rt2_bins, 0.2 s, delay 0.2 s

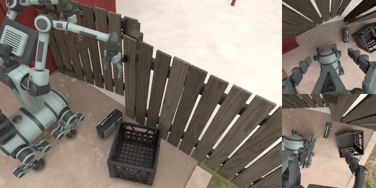R 428 -457 768, 1 8 -100, -1 -100 -8, 95. L 474 -87 830, 0 0 -100, 0 -100 0, 116. Camera -234 -1084 1663, 54 33 -77, 57 -82 5

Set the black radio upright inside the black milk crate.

0 128 135 90 133 128 127 63 128 128 128 128 128 128 0
